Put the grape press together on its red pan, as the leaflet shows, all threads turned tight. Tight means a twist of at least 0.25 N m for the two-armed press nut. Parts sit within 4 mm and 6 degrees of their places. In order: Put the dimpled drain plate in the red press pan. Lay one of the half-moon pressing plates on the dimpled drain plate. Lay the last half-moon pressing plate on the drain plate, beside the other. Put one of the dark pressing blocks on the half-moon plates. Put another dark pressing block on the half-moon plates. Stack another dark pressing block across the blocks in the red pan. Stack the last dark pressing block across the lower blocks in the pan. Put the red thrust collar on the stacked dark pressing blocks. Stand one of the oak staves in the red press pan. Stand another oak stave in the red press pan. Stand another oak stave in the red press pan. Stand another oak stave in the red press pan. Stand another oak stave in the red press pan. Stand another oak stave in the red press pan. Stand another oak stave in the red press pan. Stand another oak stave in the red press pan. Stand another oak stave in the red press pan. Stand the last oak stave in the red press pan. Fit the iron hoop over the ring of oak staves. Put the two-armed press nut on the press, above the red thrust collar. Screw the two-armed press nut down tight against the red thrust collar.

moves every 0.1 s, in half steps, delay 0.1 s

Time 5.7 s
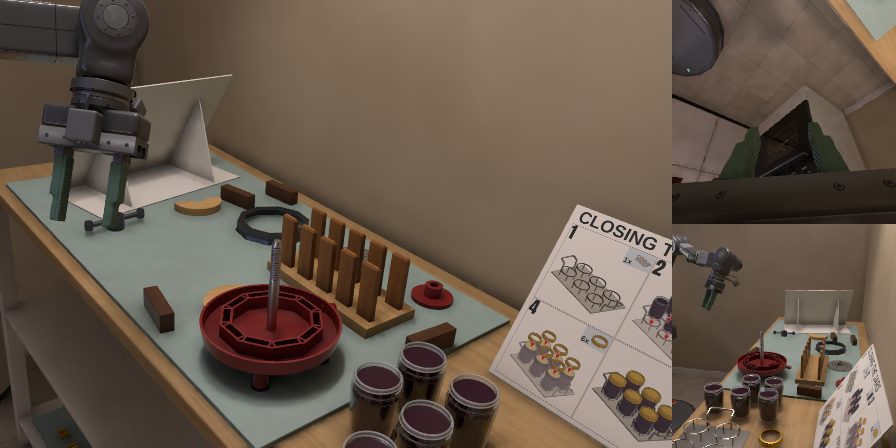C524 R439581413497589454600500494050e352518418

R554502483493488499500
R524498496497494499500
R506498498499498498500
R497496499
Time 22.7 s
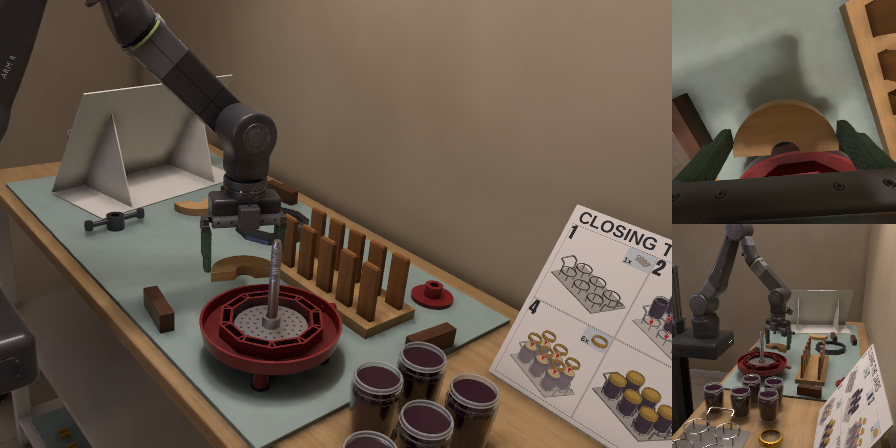C524 R475628484501600499594500533107e418498470

R590480461489580500500
R585488455489580500500
R574496444492580501500
R537504425493576503500
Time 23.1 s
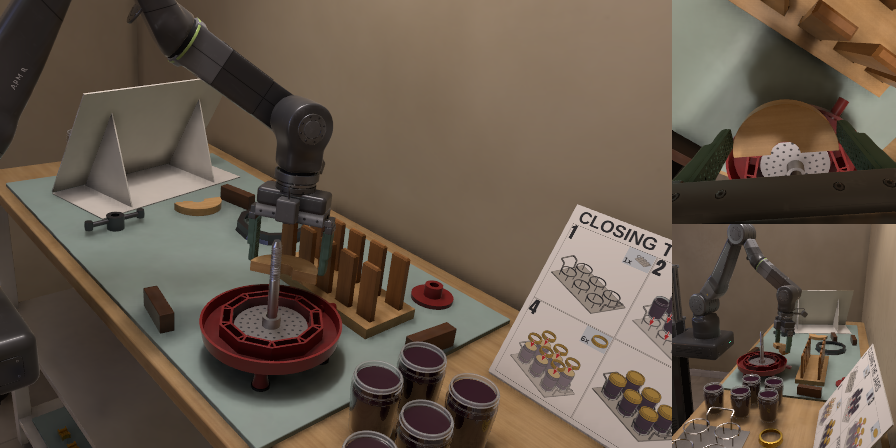C524 R497622475497600491595500468107e428504468

R498510416493568503500
R472510431494548502500
R467508458498526501500
R477504482498510501500
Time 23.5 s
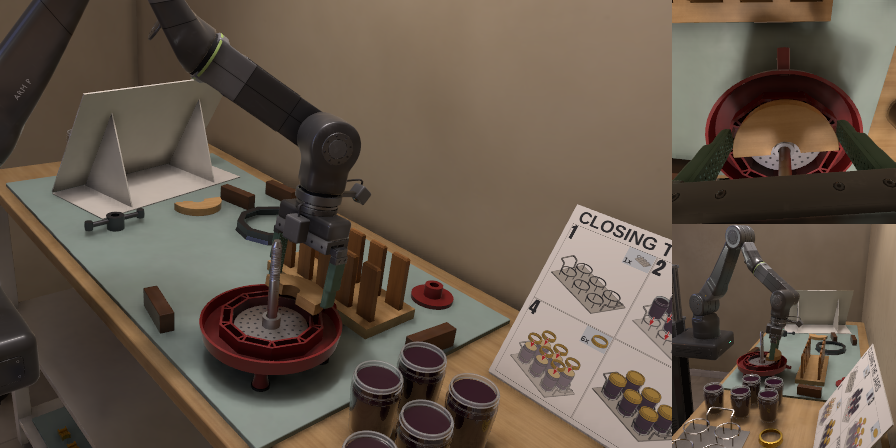C524 R499623459489599490569500427107e434506461

hold
R498500501500500500500
hold
hold
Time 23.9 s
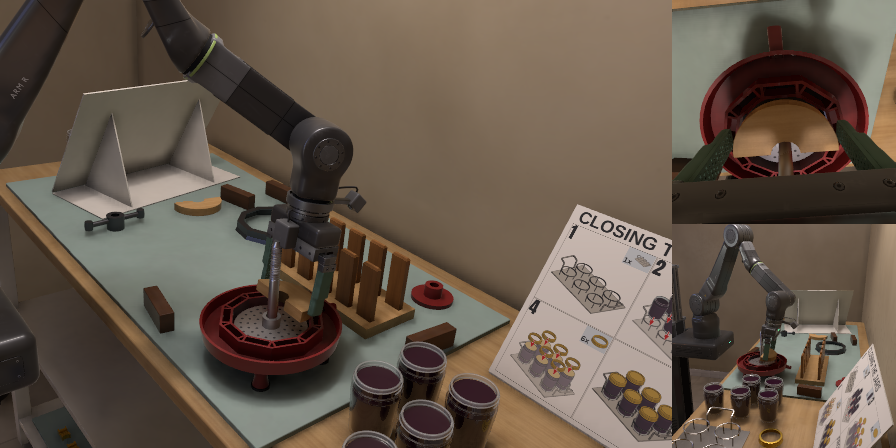C524 R497624457489599490565500424107e434506460

R492502497
R488508497
R489514496
R496518500
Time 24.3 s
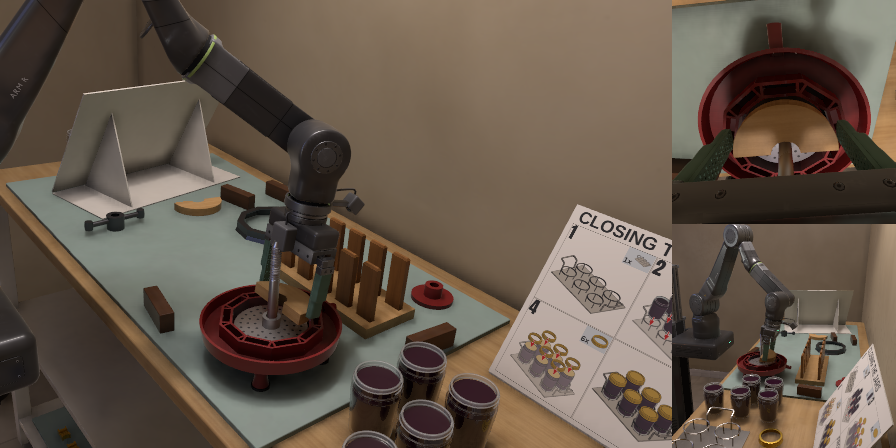C524 R496625456489599490565500424107e433506460

R498520501
R498518501498500501510
R497508499
R497500499500500500500
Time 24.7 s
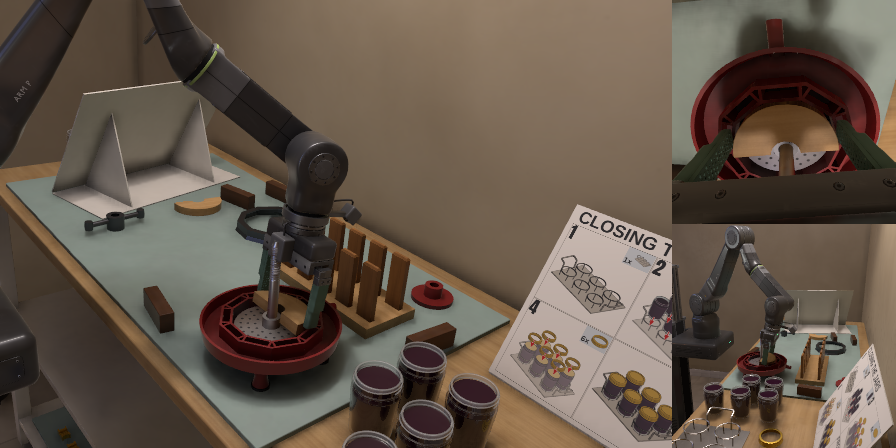C524 R496630456488599490565500424107e436508461

hold
hold
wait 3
R498490501
R495480504
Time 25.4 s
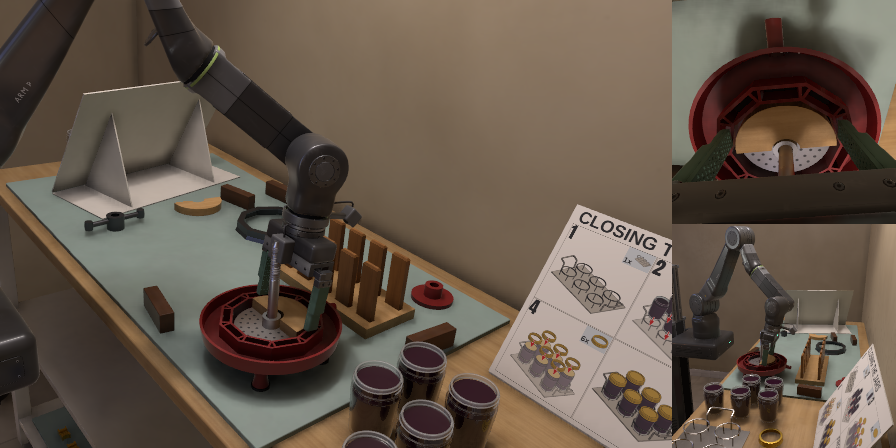C524 R496630456488599490565500424110e436508460

R486470523
R476466545500506500500
R465476574501518497500
R454492594503528497500
